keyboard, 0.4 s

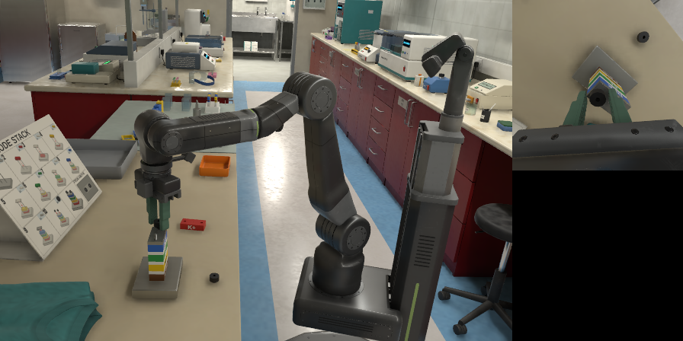R -204 516 956, 0 100 0, 75 0 -66, 32. Base. Camera 664, 2 37 93, 100 -4 0

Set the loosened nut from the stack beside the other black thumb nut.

> x13
